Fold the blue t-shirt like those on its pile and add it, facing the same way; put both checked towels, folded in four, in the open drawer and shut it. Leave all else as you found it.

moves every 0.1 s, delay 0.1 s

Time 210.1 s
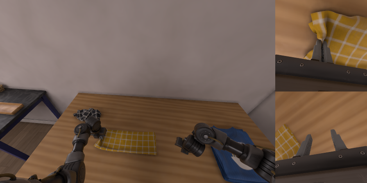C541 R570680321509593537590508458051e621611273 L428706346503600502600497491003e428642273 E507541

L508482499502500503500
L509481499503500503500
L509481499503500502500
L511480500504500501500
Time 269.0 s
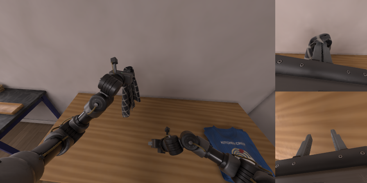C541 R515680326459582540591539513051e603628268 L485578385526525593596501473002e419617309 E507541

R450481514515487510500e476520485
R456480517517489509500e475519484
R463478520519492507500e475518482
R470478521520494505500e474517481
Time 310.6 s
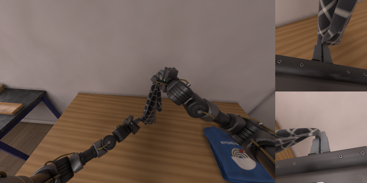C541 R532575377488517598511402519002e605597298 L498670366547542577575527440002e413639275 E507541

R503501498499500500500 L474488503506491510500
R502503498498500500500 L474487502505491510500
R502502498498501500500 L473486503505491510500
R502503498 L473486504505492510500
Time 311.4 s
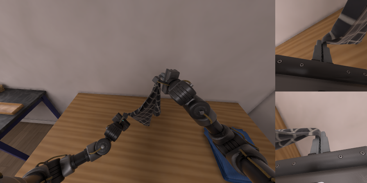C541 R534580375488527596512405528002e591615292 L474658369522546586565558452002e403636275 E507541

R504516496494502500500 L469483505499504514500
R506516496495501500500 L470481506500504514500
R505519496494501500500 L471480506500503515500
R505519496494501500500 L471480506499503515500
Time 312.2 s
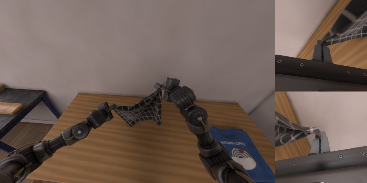C541 R538597372492543590513411544002e581627282 L449640374510555583529578445002e382620282 E507541

R504527495492501500500 L480479505497505514500
R502531495491501501500 L480480505497506514500e501491513
R502533495492502500500 L479480504497506514500e502485523
R502534495492501500500 L481480504497505514500e505480530
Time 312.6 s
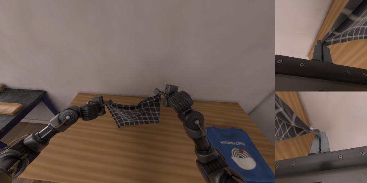C541 R538609370494553585515416553002e578631277 L441632376506558581510580441002e381615289 E507541

R503536495492501501500 L483480505497505514500e505472536
R502536494492501501500 L485480505497505514500e501464537
R502524496495501500500 L488487503497504510500
hold
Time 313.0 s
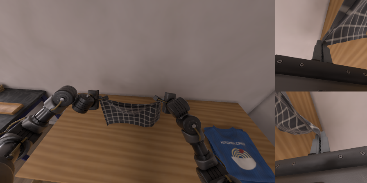C541 R539624368494561579516423561002e576635271 L434623378500562579491578439002e380603301 E507541

hold
hold
hold
hold
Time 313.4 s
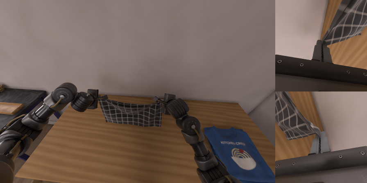C541 R539623368494561579516423561002e576635271 L434624378500562579491578438002e381602302 E507541

hold
L501500500
hold
hold
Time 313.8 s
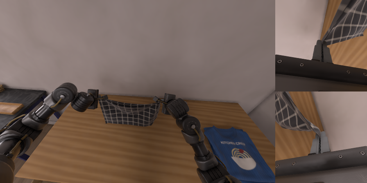C541 R539623368494561579516423561002e576635271 L434624378500562578491578438002e381602302 E507541

hold
hold
hold
hold
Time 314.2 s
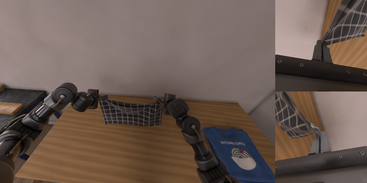C541 R539623368494561579516423561002e576635271 L434624378500562579491578438002e381602302 E507541

hold
hold
hold
hold
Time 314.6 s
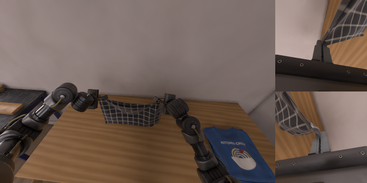C541 R539623368494561579516423561002e576635271 L434624378500562579491578438002e381602302 E507541

hold
hold
hold
hold
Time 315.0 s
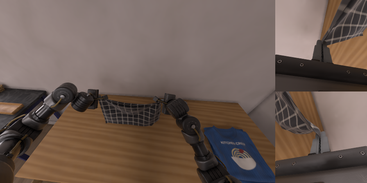C541 R539623368494561579516423561002e576635271 L434624378500562578491578438002e381602302 E507541

hold
hold
hold
hold
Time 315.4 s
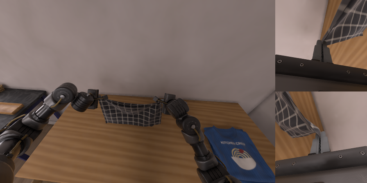C541 R539623368494561579516423561002e576635271 L434624378500562578491578438002e381602302 E507541

hold
hold
hold
hold
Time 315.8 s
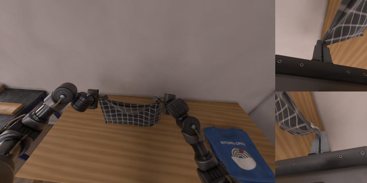C541 R539623368494561579516423561002e576635271 L434624378500562579491578438002e381602302 E507541

hold
hold
hold
hold
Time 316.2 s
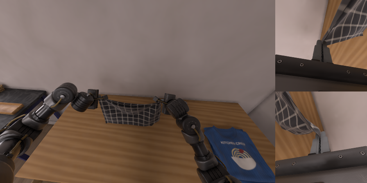C541 R539623368494561579516423561002e576635271 L434624378500562579491578438002e381602302 E507541

hold
hold
hold
hold
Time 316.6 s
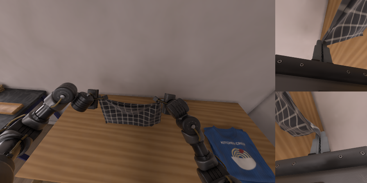C541 R539623368494561579516423561002e576635271 L434624378500562579491578438002e381602302 E507541

hold
R495501499500499501500 L490501500500498502500e492492500
R490503499499498502500 L480502500500497504500e485485498
R490504498499497503500 L479503499500497505500e487486498
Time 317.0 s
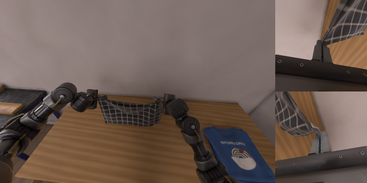C541 R537624368492561578516423562002e573636270 L430624378496562579490578438002e377599301 E507541

R491506496500497503500 L484506496500497504500e492491498
R495508493501499502500 L491508493501498503500e491495495
R500510490502500502500 L498510490502499502500e489500489
R502513486503499502500 L500513486503500501500e486504479
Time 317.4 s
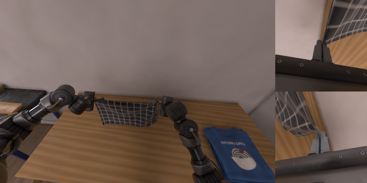C541 R535627365488560579518423561002e573638266 L426628375491560579489578439002e374597298 E507541

R499515482503499502500 L500515482503500501500e481505475
R498513483503500501500 L498513483503500501500
R498510487 L498510486
R499511489501499501500 L501509489502501500500
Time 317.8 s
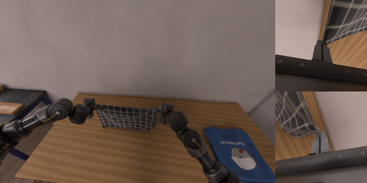C541 R534633359487557581518421558002e589636263 L425634369490558581488580442002e366597290 E507541

R500512488 L500509488
R500513484 L498510484500500501500
R499513481499500501500 L498511482e494483503
R499512484498500501500 L500511485e500482511
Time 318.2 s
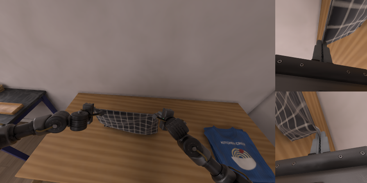C541 R534639352485556581519421558002e597635260 L426639363490557581487580442002e361590288 E507541

R499509488 L496510487499499500500e503482520
R498508490499499501500 L497509489e512487525
R499508490499499501500 L498509490e519494527
R499507490 L496506492499499501500e520499524
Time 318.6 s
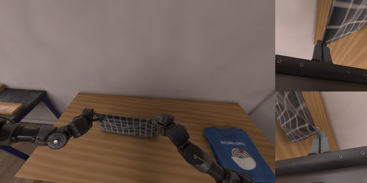C541 R533642347484558580519422560002e599635257 L425643357490558581488580441002e365585297 E507541

R500505492499500500500 L496504494e518505517
R500503494 L497505495e515509511
R499504495 L504506496500500500500e509522499
R499504495 L509506496499501499500e504541477
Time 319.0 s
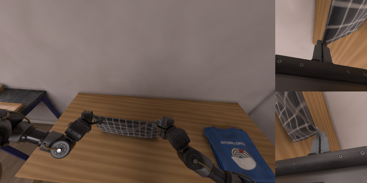C541 R533645344484558580519423560002e600634257 L426645354490560580487579440002e371590301 E507541

R500504494499500500500 L500504496500500500500e498549459
R500503494 L490501495501499502500e497543457
R499502494 L491501495e501531468
R499503495 L496503496e505524476
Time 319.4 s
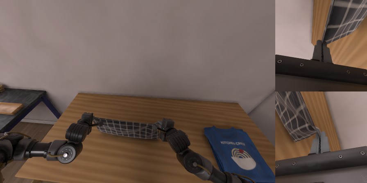C541 R533646342484559579519423561002e601634257 L424646352489560580487579440002e371607286 E507541

R500506493499500501500 L499506494e507527473
R500512486498499501500 L499511487499499501500e512537461
R499515479498499501500 L497515480498499501500e514536456
R498516476498499501500 L496516477499499501500e511527461
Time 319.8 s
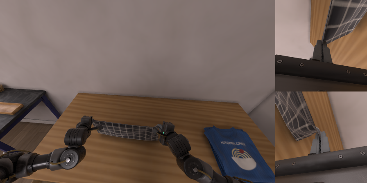C541 R532651335482560578520425563002e601635252 L423651345488561578487577438002e375621270 E507541

R498517477498499501500 L496517477499499501500e508518468
R497518478498499501500 L496518479498499501500e507514470
R498517480498500502500 L497518480498499501500e506511470
R499517479498499502500 L498517480498499502500e505510472
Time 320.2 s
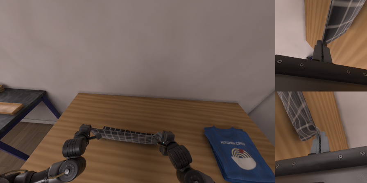C541 R531658327480562576521427565002e602638244 L422658336487563577487576436002e378628256 E507541

R499516478498499501500 L498516479e505508471
R498515478498499501500 L498515479498499501500e504507470
R498514479498499501500 L498515479498499501500e505506470
R498514480497499501500 L498514480498499501500e506506470
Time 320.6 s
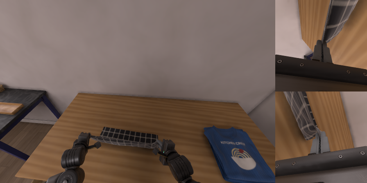C541 R530665317478564574521429567002e603639237 L421665327485565575486573434002e380631244 E507541

R499513481497499502500 L498513481e507505471
R499512480498499502500 L498512480498500501500e507503471
R499511480498499501500 L498511480498500502500e508503471
R499510480498499501500 L498510480498499502500e510502472
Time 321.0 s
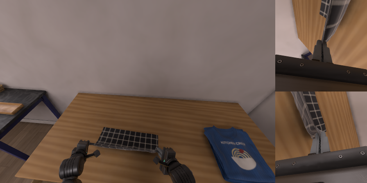C541 R529670309476566571521432570002e604638230 L421670318484567573485571431002e383632231 E507541

R498508484498499501500 L498508484e509501476
R499504491 L498504492e505501487
L499502499e501501497
hold
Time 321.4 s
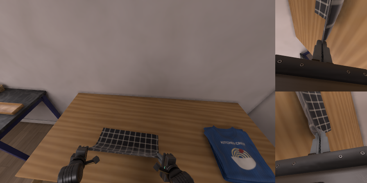C541 R529672304475567570521433571002e605638228 L420672314482567572485571431002e385632224 E507541

hold
hold
hold
hold
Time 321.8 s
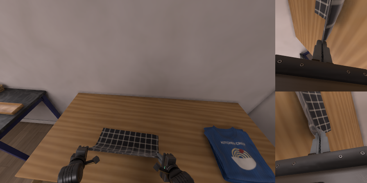C541 R529673304475567570521433571002e605638227 L420672314482567572485570431002e385632224 E507541

R501501508496501499500 L501501511495501499500
R502502517491502497500e500498528 L502502521491502499500
R502502521489502496500e501496533 L503502526489502498500
R502502520490502496500 L503502526489502498500
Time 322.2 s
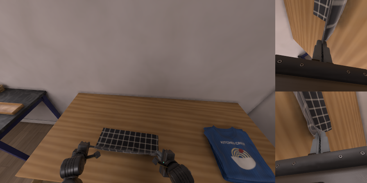C541 R530674311480576562520441578002e605638236 L421673322486576564485562423002e384633233 E507541

R502501514492502497500 L503501520492502498500e485491519
R502500509494502498500 L502500512494502499500e492494500
R501499506496501498500 L505498510496502499500e514508486
R501500506496501498500 L504497509496502499500e539522476
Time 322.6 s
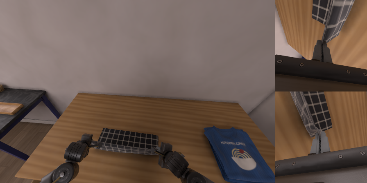C541 R530674316484581556520447582002e600640237 L423674329489581557483555418002e384633237 E507541

R502502510495501498500 L500502510494500499500e565532477
R503506515494501497500 L498507515492500499500e583534493
R504510518493501496500 L499512518492500499500e576525513
R504513519492501496500 L501515520492500499500e552514526
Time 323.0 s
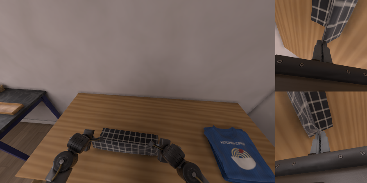C541 R531677321487586549519453586002e580646231 L423677334490586549484548413002e416646233 E507541

R503516518492500497500 L502515521492500499500e526506531
R502517518493500497500 L501517520492500499500
R502517516493501496500 L502518518492500499500
R503516514493500496500 L502516517492500499500
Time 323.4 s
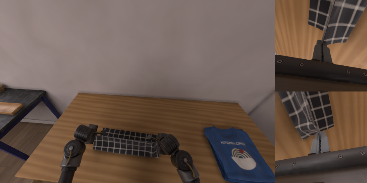C541 R532684328492592539517463591002e570647238 L424684343492592538485537408002e424647246 E507541

R503516514493500497500 L503515517493500498500
R502515514494500498500 L502515516494500499500
R502514512494500498500 L502514515494500500500
R501514512494500498500 L501514514494500499500
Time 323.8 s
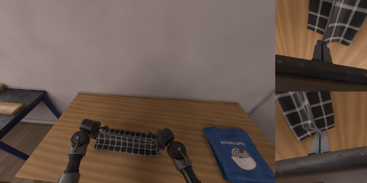C541 R533692335496596529516472595002e565646246 L425692351493596528485526405002e426646257 E507541

R501514512495500498500 L502514513494500499500
R502514511495500499500 L502514513495500499500
R502513510494500499500 L502513513495500500500
R502512510494500498500 L502513512494500499500
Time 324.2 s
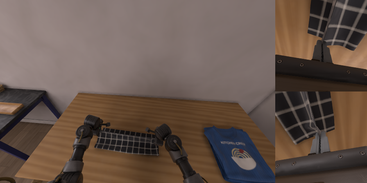C541 R534698340498598520515480597002e561643255 L425698357495598520486519403002e426644267 E507541

R502512510495500498500 L501512511495500499500
R501512510496500499500 L501512510496500499500
R501511509496500500500 L501511510497500500500
R502511509496500500500 L501510510497500499500
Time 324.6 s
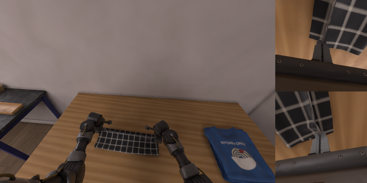C541 R534703343500599514515486598002e560640263 L426703361496599514486513402002e426641276 E507541

R501511509496500500500 L501510509497500499500
R501510509496500500500 L502510508497500499500
R501507506 L501508506
hold
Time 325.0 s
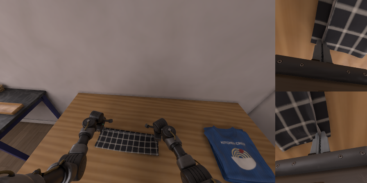C541 R535707347500600509515491598002e558636269 L426707364497599510486509401002e426638283 E507541

hold
hold
hold
hold
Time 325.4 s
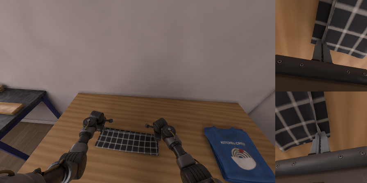C541 R535707347500600510515491598002e558637270 L426707364497599510486510401002e426638283 E507541

hold
R500501501 L499500500
L499500500
hold
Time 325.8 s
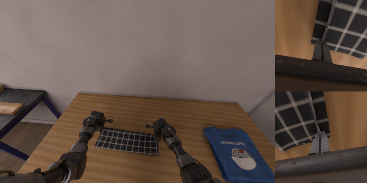C541 R535707347500600509515491598002e558636270 L426707364497599510486510401002e426638283 E507541

hold
R500499502499500500511 L500499502500500500511
R500499504499500500524 L500499504500500500524
R500498505500500500500 L501499505
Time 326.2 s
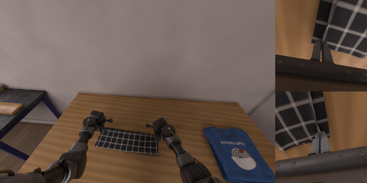C541 R535707348500600509515491598009e558636271 L426707366497599510486510401026e426637284 E507541

R501499504 L501499504
R501499502 L500499502
R500499501
hold
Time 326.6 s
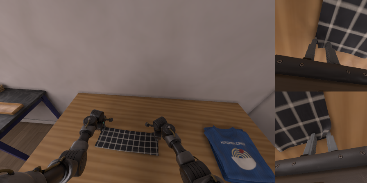C541 R535707349500600509515491598026e558635272 L426707366497599510486510401026e426637285 E507541

hold
hold
hold
R502494505500500500504 L500494506500500500504
R503488510501501500509 L499488510500499500509
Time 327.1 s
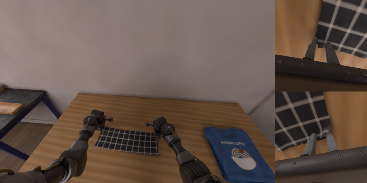C541 R536705351500600509515491598026e558635273 L426705368497599510486510401026e426636286 E507541

R506483506502505501500 L497483507500493499500
R509481499504510501511 L495482499500486498514
R513479492505513501500 L494480493500483498500
R515477489506514501505 L494480491500483499505
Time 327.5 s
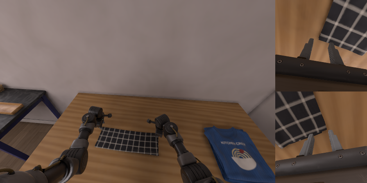C541 R539698350500599514528486595039e559637268 L424698368498599510504510401041e428637285 E507541

R517479488506513501500 L494484491501483499500
R516484488505512501500 L495490492500482499500
R516488488504510501500 L496495492499482499500
R515490489503507500500 L498499493499482499500
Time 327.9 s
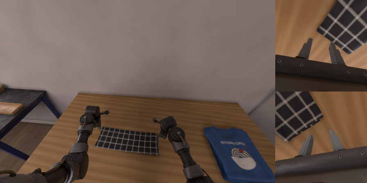C541 R547689344502597523546479586044e563642258 L422693364497600509533510406046e429639282 E507541

R515491488503506500500 L498501492499481499500
R515492487503506500503 L499500491499481498500
R515493486503506500500 L499500492499481498500
R516493486503505500500 L499500492499481499500
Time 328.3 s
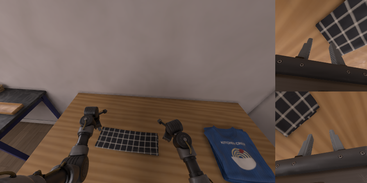C541 R553686340504596527552475582047e567645250 L421693361497600507557507418046e429640280 E507541

R516493486503505500500 L498501492498481499500
R515493485502506500500 L498502492498481499500
R515494484502506500500 L499502492499482499500
R515495484503506500500 L499502492499482499500
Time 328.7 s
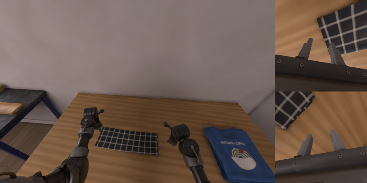C541 R560683332506595531560472575047e571646242 L421694357497600504580504440046e429640277 E507541

R516496483503506500500 L499502492499481499500
R516496483503505500503 L499503492499481499500
R516496483503505500500 L500504492499481498500
R516497482503506500500 L500505492498481498500
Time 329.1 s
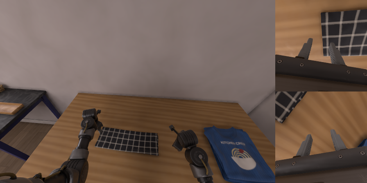C541 R567681325509593535566469568050e575647232 L420696353499600501594501466046e430641276 E507541

R517498481503506500500 L499506492498481499500
R516499482502505500500 L499506492499482499500
R509500489501503500500 L500504495500490499500
R503500496 L500501499500497500500
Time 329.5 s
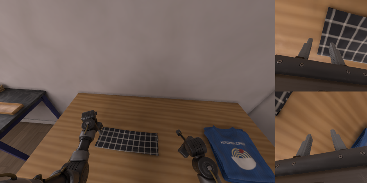C541 R572681319511593536570467563050e579647224 L420698351500600500599500485046e430642275 E507541

R500500500
hold
L501502500500500499503
L505515500499500496500
